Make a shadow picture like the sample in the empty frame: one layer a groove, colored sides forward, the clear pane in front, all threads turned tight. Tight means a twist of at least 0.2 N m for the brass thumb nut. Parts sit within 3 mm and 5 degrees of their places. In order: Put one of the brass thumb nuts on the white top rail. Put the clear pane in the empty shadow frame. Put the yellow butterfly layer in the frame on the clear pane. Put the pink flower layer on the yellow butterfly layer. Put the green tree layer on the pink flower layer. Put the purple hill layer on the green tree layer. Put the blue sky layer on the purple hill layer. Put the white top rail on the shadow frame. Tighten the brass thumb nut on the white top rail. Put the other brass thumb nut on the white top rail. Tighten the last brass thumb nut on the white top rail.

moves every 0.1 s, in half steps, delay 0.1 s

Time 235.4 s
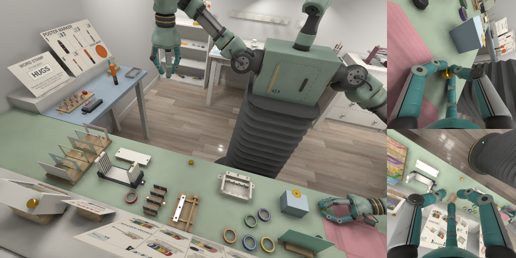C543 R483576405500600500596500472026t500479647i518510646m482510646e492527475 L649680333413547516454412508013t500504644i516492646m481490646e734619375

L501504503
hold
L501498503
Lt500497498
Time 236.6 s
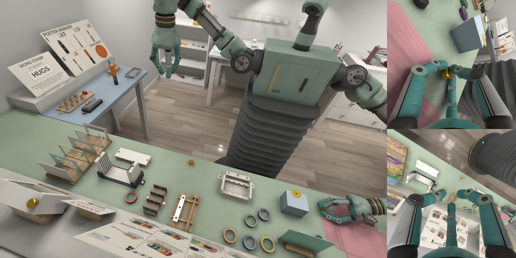C543 R483576405500600500596500472026t500479647i518510646m482510646e492527475 L649681333413547516454412508015t500505645i517492646m480490646e734619375

Lt500503500i502498500m498499500
Lt500504500i503498500m497498500
Lt500515501i508495500m492494500
Lt500520501i513491500m490493500
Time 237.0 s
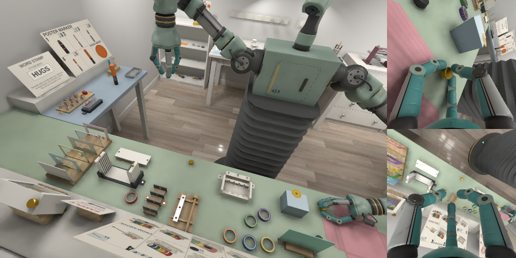C543 R483576405500600500596500472026t500479647i518510646m482510646e492527475 L649681333413547516454412508023t500511645i520491646m477488646e734619375

Lt500518502i515489501m491493501
Lt500511501i513489501m492493501
Li511489501m493494501
Lm494494501
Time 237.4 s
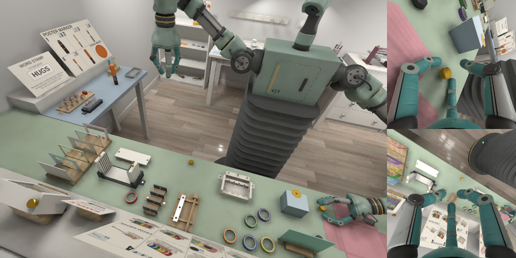C543 R483576405500600500596500472026t500479647i518510646m482510646e492527475 L648680333413547516454411508048t500529646i530486646m469484646e734619375

Li507490501m495494501
L504492502i506490501m496493501
L504472502i505490501
L504458502499500493500i504491501
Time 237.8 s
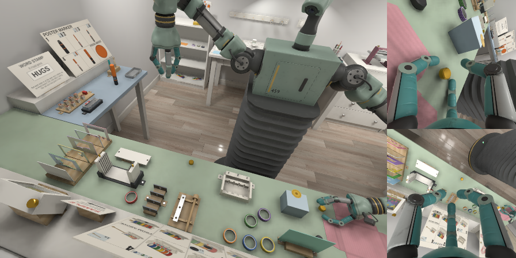C543 R483576405500600500596500472026t500479647i518510646m482510646e492527474 L649679333413547516454412508056t500529646i534480646m466480647e735618375

L502456501496500480500i501494501m499498501
L501464503495500469500i496503500m504504500
L498478504492500461500i492508500m507506500
L499486502492498456500i491509499m508507499
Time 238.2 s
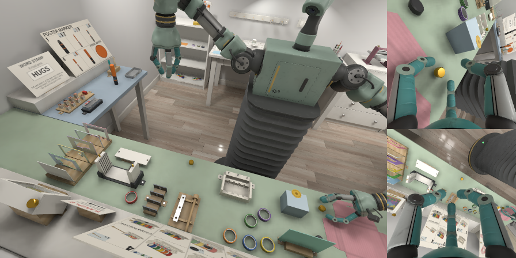C543 R484576405500600500596500472026t500479647i518510646m482510646e492527475 L649674333420559515442419510055t500529646i532478647m468480647e738611374

L499492502491498454500
L499494502491500452500m504503500
L499496502490500451500m502501500
L497498501490500451500i499501500
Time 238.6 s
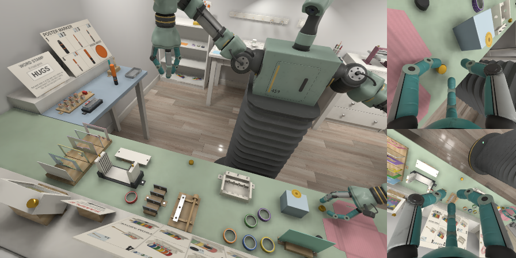C543 R483576405500600500596500472026t500479647i518510646m482510646e492527475 L649674333438578512423437514044t500530646i526484646m474485647e737605370

L497498501490498451500
L497498501490498451500
L497498501490500451500
L500498500490500451500
